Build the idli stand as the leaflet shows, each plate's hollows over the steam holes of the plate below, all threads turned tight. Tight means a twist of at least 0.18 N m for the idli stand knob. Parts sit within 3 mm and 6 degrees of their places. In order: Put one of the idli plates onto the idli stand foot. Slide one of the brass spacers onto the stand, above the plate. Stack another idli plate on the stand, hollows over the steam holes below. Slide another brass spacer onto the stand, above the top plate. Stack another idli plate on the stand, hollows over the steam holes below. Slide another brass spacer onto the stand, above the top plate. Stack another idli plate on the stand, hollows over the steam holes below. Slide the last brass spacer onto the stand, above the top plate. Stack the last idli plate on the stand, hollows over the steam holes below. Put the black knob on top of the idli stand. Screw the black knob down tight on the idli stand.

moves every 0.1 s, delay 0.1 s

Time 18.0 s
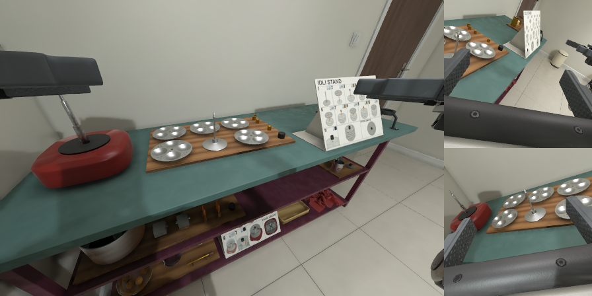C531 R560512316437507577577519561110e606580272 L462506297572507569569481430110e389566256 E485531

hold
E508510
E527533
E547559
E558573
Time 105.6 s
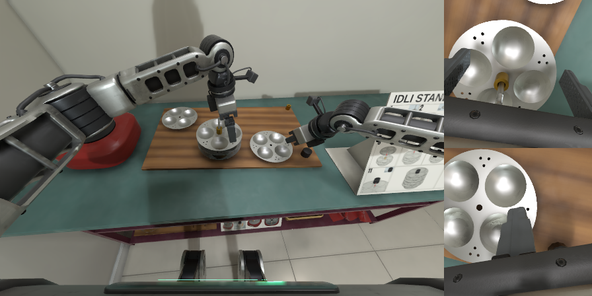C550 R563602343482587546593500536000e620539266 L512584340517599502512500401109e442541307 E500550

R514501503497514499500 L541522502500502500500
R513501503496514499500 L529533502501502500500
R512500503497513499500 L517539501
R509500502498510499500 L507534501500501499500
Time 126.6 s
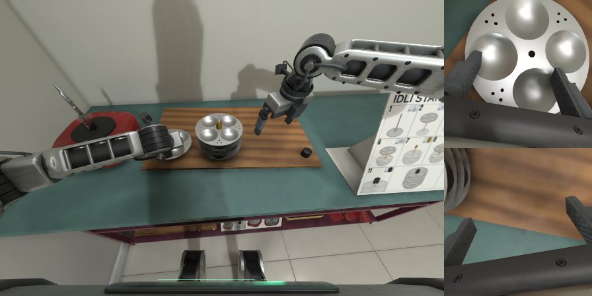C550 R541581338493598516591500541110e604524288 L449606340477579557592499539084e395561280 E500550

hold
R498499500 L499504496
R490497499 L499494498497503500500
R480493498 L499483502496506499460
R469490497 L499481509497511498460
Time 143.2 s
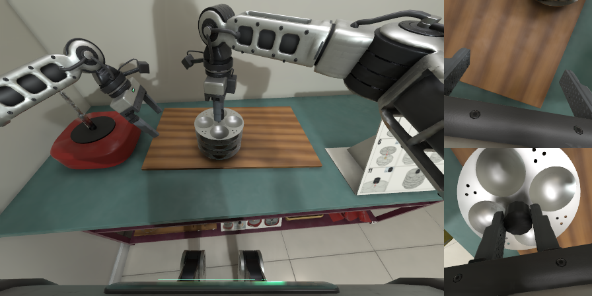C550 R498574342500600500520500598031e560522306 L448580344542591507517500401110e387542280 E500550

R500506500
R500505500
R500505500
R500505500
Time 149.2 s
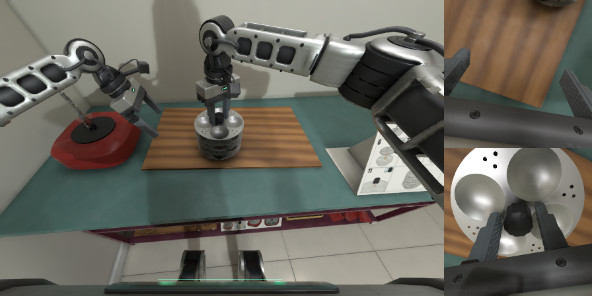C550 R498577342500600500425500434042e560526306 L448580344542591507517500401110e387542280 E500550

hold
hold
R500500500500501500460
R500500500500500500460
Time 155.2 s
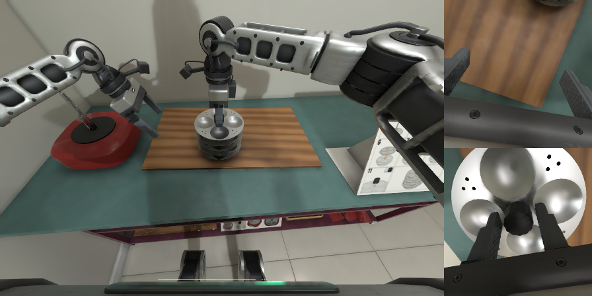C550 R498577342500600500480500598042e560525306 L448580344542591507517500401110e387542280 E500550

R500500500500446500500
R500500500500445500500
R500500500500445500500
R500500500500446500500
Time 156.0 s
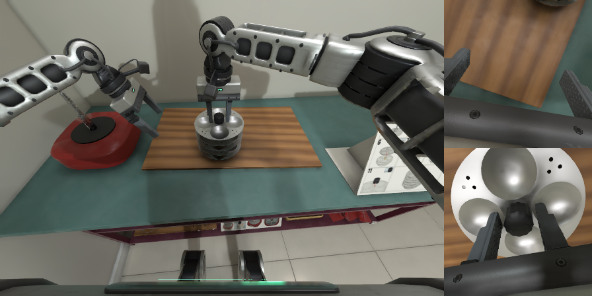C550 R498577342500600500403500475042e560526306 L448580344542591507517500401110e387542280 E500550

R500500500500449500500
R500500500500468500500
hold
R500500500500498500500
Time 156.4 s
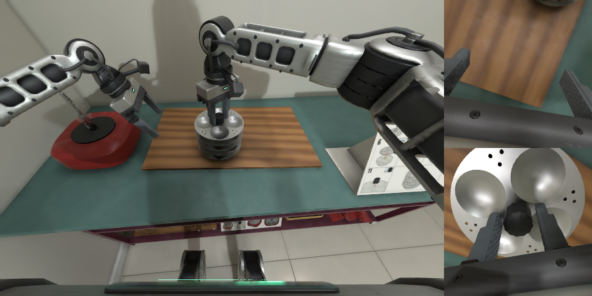C550 R498577342500600500426500433042e560526306 L448580344542591507517500401110e387542280 E500550

hold
hold
R500500500500501500460
R500500500500501500460
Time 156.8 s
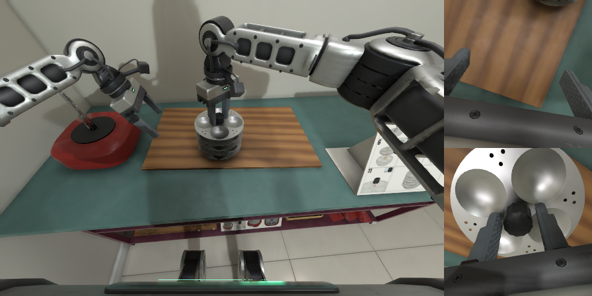C550 R498577342500600500426500433031e560526306 L448580344542591507517500401110e387542280 E500550

R500500500500500500469
hold
R500500500500504500500
R500500500500522500500
R500500500500542500500
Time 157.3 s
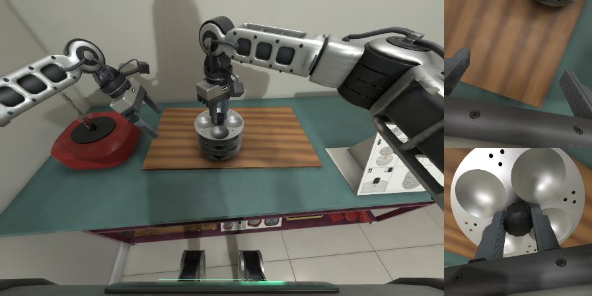C550 R498577342500600500422500437031e560526306 L448580344542591507517500401110e387542280 E500550

R500500500500552500500
R500500500500554500500
R500500500500555500500
R500500500500555500500
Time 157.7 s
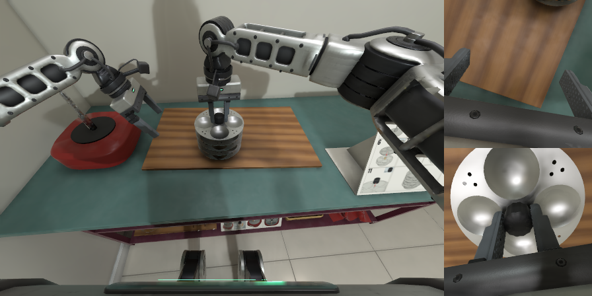C550 R498577342500600500400500508031e560526306 L448580344542591507517500401110e387542280 E500550

R500500500500554500500
R501500500500554500500e500495500
R501500500500555500500
R501500500500555500500
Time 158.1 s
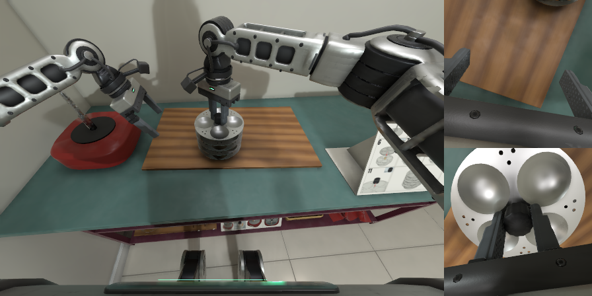C550 R498577342500600500437500578031e560524306 L448580344542591507517500401110e387542280 E500550

R501500500500554500500
R501500500500554500500
R501500500500554500500
R501500500500554500500
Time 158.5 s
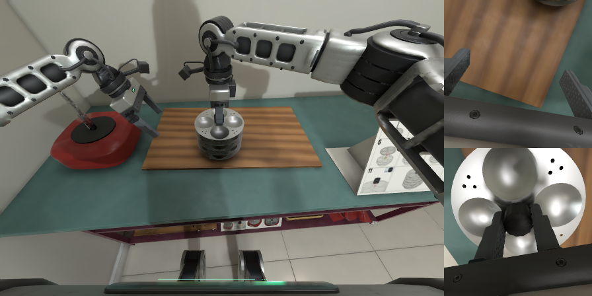C550 R498577343500600500513500599031e560524306 L448580344542591507517500401110e387542280 E500550

R501500499500555500500
R501500499500555500500
R501500499500554500500
R501500499500554500500
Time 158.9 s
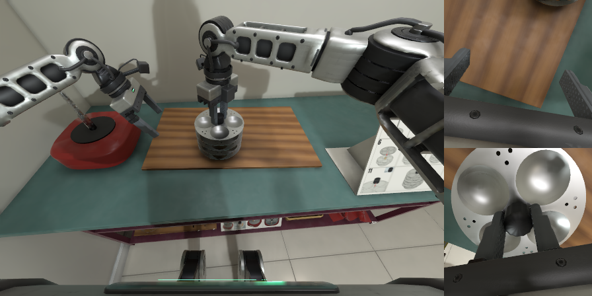C550 R498577343500600500581500559031e560523306 L448580343542591507517500401110e387542280 E500550

R501500499500554500500
R500500499500554500500
R500500499500555500500
R500500499500555501500
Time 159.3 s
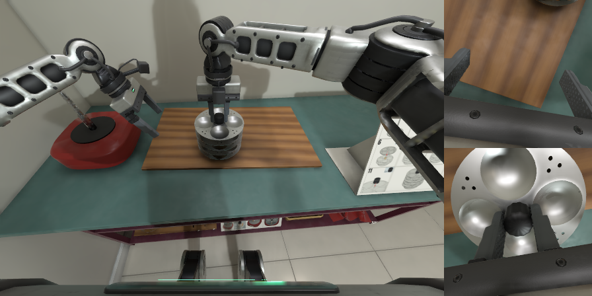C550 R498577343500600500598500483031e560522306 L448580343542591507517500401110e387542280 E500550

R500500499500554501500
R500500499500554500500
R500500499500554500500
R500500499500554501500
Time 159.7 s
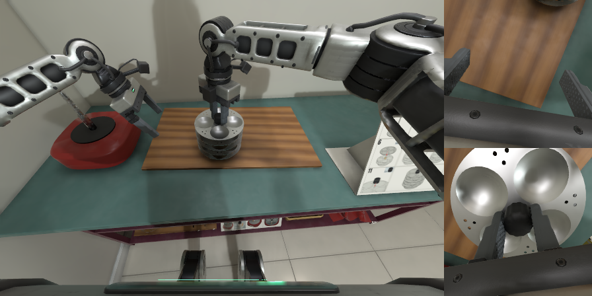C550 R498577343500600500555500417031e560522306 L448580343542591507517500401110e387542280 E500550

R499500499500554500500
R499500499500551500500
R499500500500532500500
R499500500500512500511
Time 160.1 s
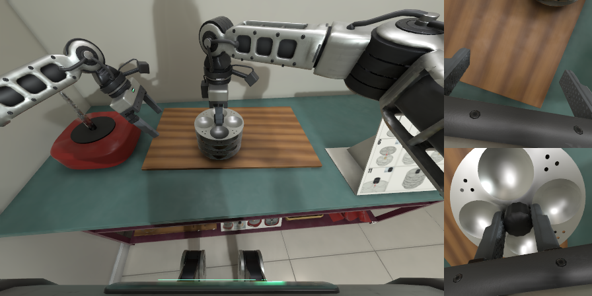C550 R498577343500600500484500401031e560521306 L448580344542591507517500401110e387542280 E500550

hold
R500500500
hold
R501500500500496500500
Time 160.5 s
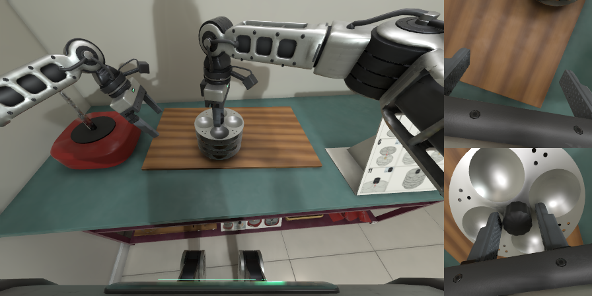C550 R498578342500600500480500402042e560521306 L448580344542591507517500401110e387542280 E500550

R500500500500477500500
R500500500500457500500
R500500500500448500500
R500500500500446500500
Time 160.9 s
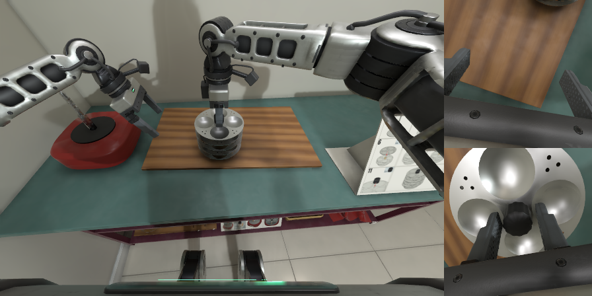C550 R498577342500600500522500402042e560522306 L448580344542591507517500401110e387542280 E500550

R500500500500446500500
R500500500500446500500
R500500500500446500500
R500500500500446500500
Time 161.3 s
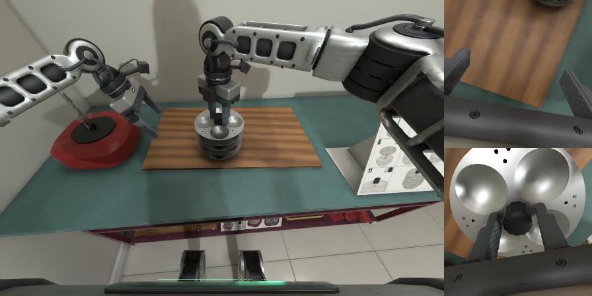C550 R498577342500600500585500448042e560523306 L448580344542591507517500401110e387542280 E500550

R500500500500446500500
R500500500500445500500
R500500500500445501500
R500500500500446501500
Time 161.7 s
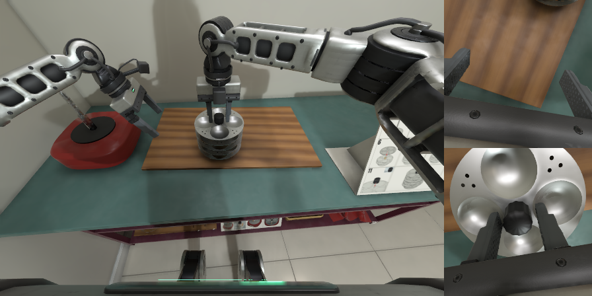C550 R498577342500600500596500526042e560524306 L448580344542591507517500401110e387542280 E500550

R500500500501446500500
R500500500501446500500
R500500500500446500500
R500500500500446500500
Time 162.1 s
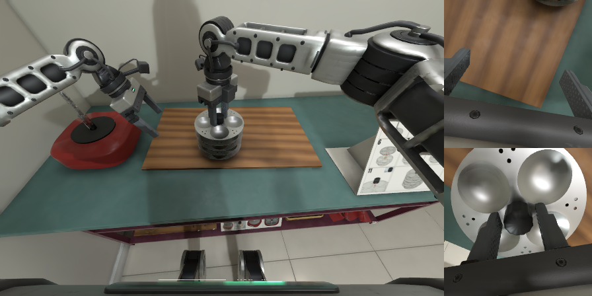C550 R498577342500600500548500588042e560524306 L448580344542591507517500401110e387542280 E500550

R500501500500446500500
R500501500500446500500
R500500500500446500500
R500499500500445500500
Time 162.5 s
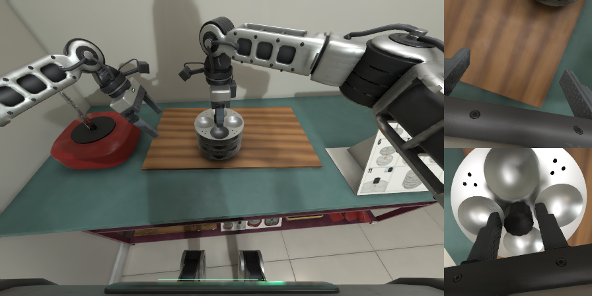C550 R498578342500600500470500595042e560525306 L448580344542591507517500401110e387542280 E500550

R500500500500445500500
R500500500501446500500
R500500500501446500500
R500500500500446500500
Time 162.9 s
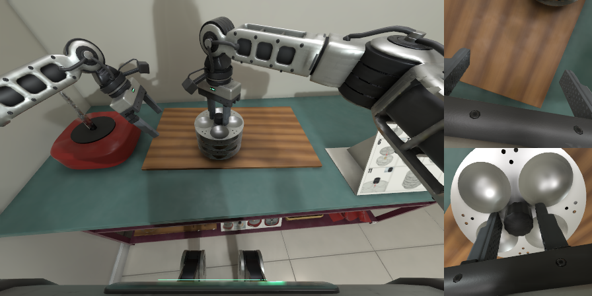C550 R498577342499600500410499544042e561526306 L448580344542591507517500401110e387542280 E500550

R500500500500446499500
R500500500500446499500
R500500500500446500500
R500500500500449500500
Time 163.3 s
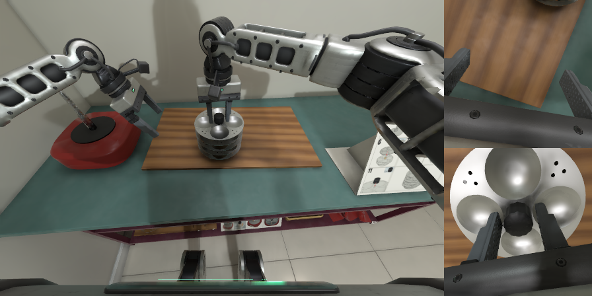C550 R498577342500600500406500466042e560526306 L448580344542591507517500401110e387542280 E500550

R500500500500468500500
R500500500500488500500
hold
hold
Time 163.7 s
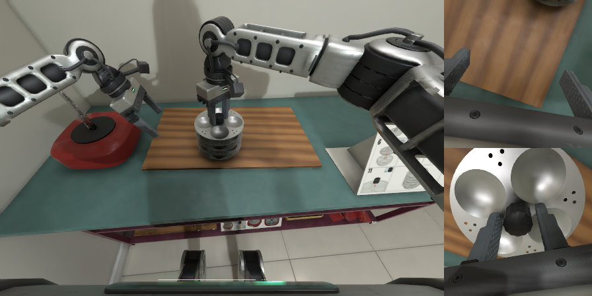C550 R498577342500600500426500432042e560526306 L448580344542591507517500401110e387542280 E500550

R500500500500501500460
R500500500500501500460
R500500500500500500463
hold
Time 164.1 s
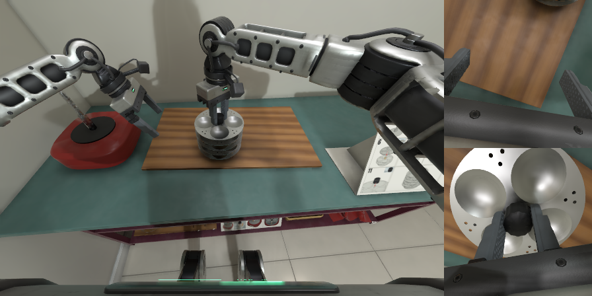C550 R498578342500600500426500433031e560526306 L448580344542591507517500401110e387542280 E500550

R500500500500504500500
R500500500500522500500
R500500500500542500500
R500500500500552500500
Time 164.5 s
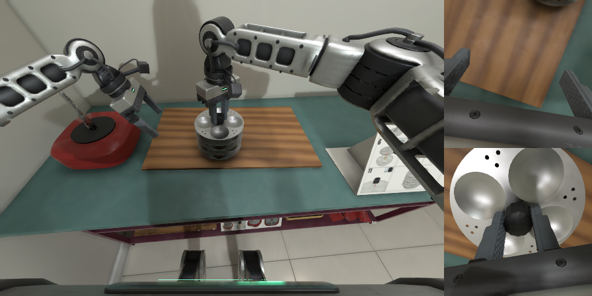C550 R498578342500600500413500451031e560526306 L448580344542591507517500401110e387542280 E500550

R500500500500554500500
R500500500500555500500e499495500
R500500500500555500500
R500500500500554500500
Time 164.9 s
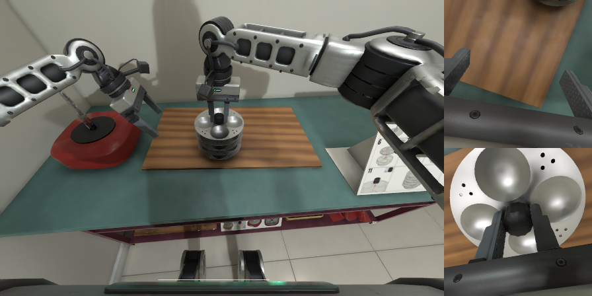C550 R498577342500600500404500529030e560524306 L448580344542591507517500401110e387542280 E500550

R500500500500554500500
R501500500500554500500
R501500500500554500500
R501500500500555500500
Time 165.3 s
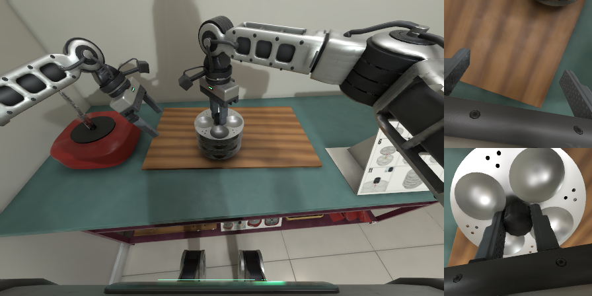C550 R498577342500600500454500589030e560524306 L448580344542591507517500401110e387541280 E500550

R501500500500555501500
R501500500500554501500
R501500500500554500500
R500500500500554500500
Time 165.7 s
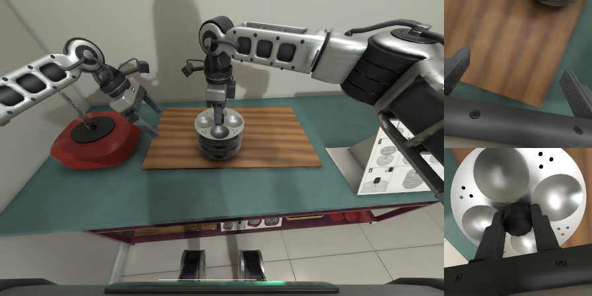C550 R498577343500600500532500595031e560523306 L448580344542591507517500401110e387541280 E500550

R501500499500554500500
R501500499500555500500
R501500499500555500500
R500500499500554500500
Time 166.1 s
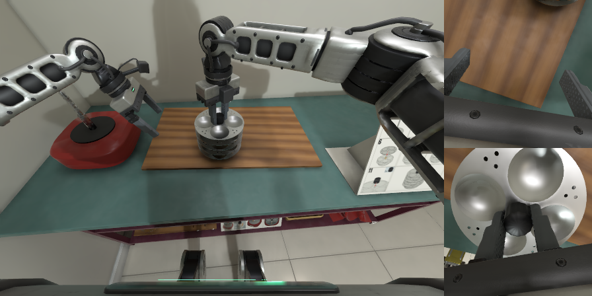C550 R498577343500600500591500541030e560523306 L448580343542591507517500401110e387541280 E500550

R500500499500554500500
R500500499500554500500
R500500499500554500500
R500500499500554500500
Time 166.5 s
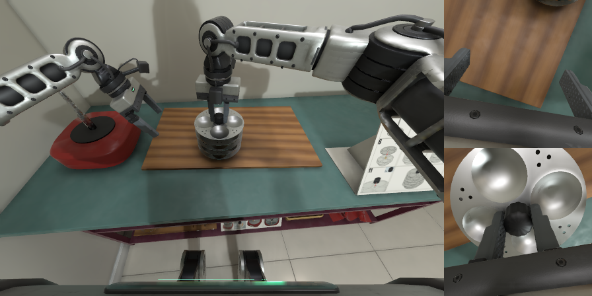C550 R498577343500600500593500463030e560522306 L448580343542591507517500401110e387541280 E500550

R500500499500554500500
R500500499500554500500
R500500499500555500500
R500500499500555500500
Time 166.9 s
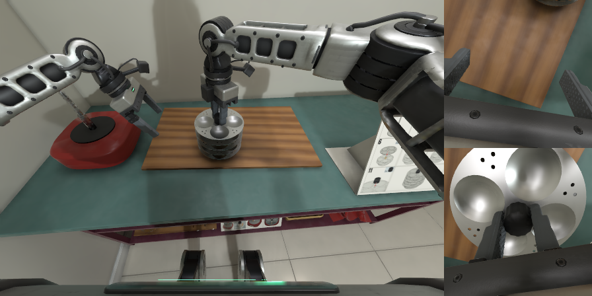C550 R498577343500600500538500407030e560521306 L448580344542591507517500401110e387541280 E500550

R500500500500550500500
R500500500500532500500
R500500500500512500511
hold
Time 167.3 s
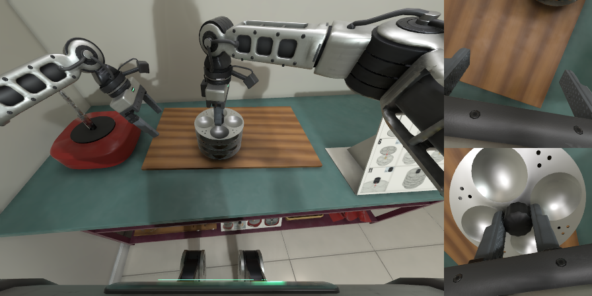C550 R498577343500600500480500402030e560521306 L448580344542591507517500401110e387541280 E500550

hold
hold
R500500500500496500500
R500500500500478500500
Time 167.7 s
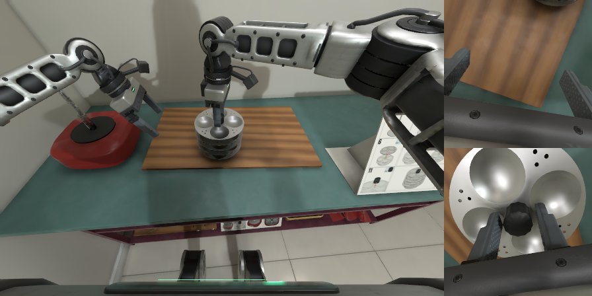C550 R498577343500600500481500402041e560521306 L448580344542591507517500401110e387541280 E500550

R500500500500458500500
R500500500500448500500
R500500500500446500500
R500500500500445500500
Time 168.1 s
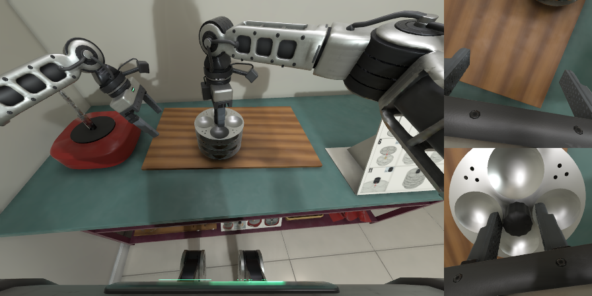C550 R498577342500600500541500409041e560522306 L448580344542591507517500401110e387541280 E500550

R500500500500445500500
R500500500500446500500
R500500500500446500500
R500500500500446501500
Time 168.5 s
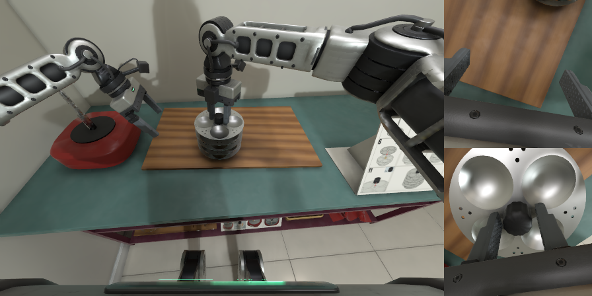C550 R498577342500600500594500467041e560523306 L448580344542591507517500401110e387541280 E500550

R500500500500446501500
R500500500501446500500
R500500500501446500500
R500500500500445500500
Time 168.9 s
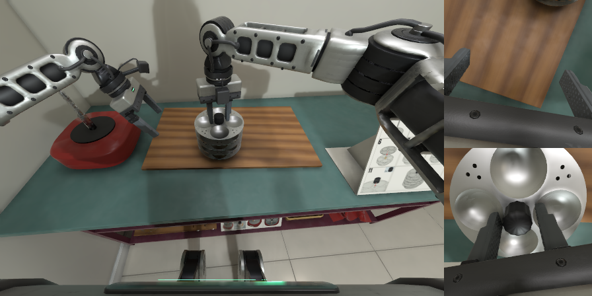C550 R498577342500600500589500545041e561524306 L448580344542591507517500401110e387541280 E500550

R500500500500445500500
R499500500500446500500
R500500500500446500500
R500500500500446500500
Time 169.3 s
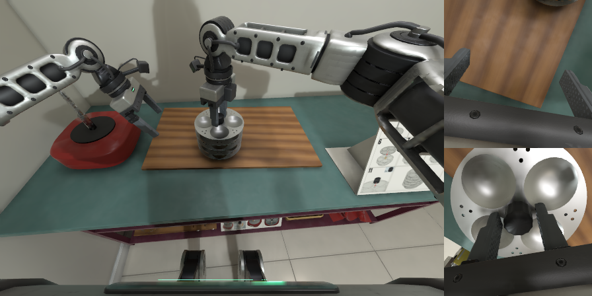C550 R498577342500600500529500596041e560525306 L448580344542591507517500401110e387541280 E500550

R500500500500446500500
R500500500500446500500
R500500500500446500500
R500500500501446500500
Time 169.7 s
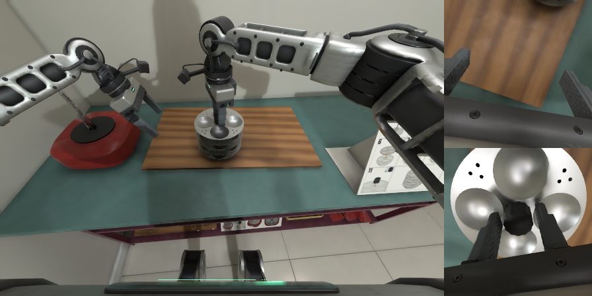C550 R498577342500600500451500587041e560525306 L448580344542591507517500401110e387541280 E500550

R500500500501445500500
R500500500500445500500
R500500500500446500500
R500500500500446500500
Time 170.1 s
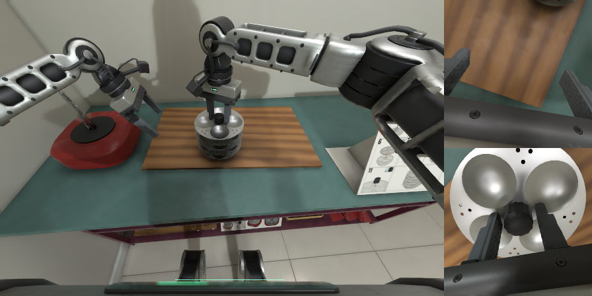C550 R498577342500600500403500525041e560526306 L448580344542591507517500401110e387541280 E500550

R500500500500446499500
R500500500500446499500
R500500500500449500500
R500500500500468500500
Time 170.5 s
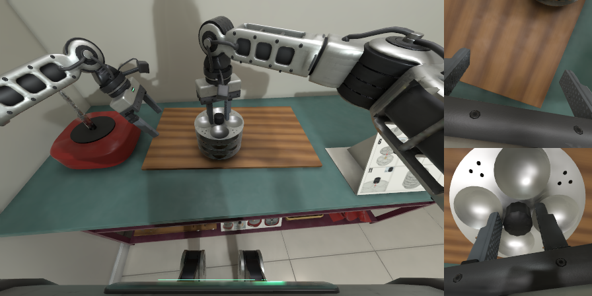C550 R498577342500600500415500448041e560526306 L448580344542591507517500401110e387541280 E500550

hold
R500500500500498500500
hold
hold
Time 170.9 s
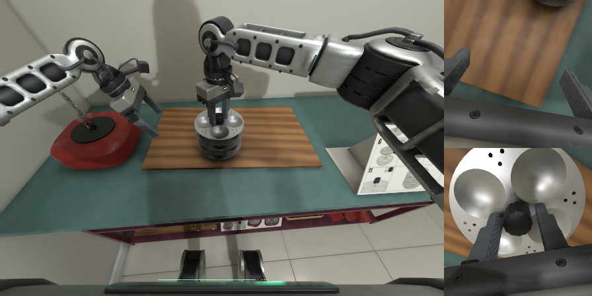C550 R498577342500600500427500432041e560526306 L448580344542591507517500401110e387541280 E500550

R500500500500501500460
R500500500500501500460
R500500500500500500460
hold
